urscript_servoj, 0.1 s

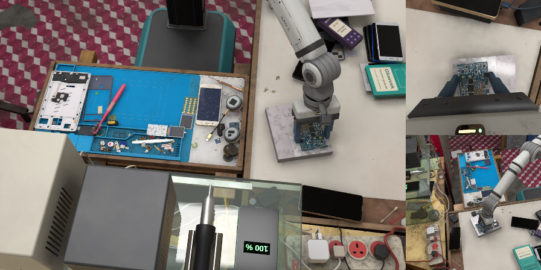R joints -38 82 36 -8 47 28, 704 480 38, 27 8 -96, 26 -97 -1, 71. Torso joints 565. Camera 1295 282 1115, -46 -8 -88, -11 99 -3
servoj([-0.6687, 1.4387, 0.6272, -0.1407, 0.8184, 0.4887])
rq_move(90)
set_torso([0.565])

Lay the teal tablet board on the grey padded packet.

servoj([-0.6685, 1.4406, 0.6226, -0.1401, 0.8210, 0.4878])
rq_move(98)
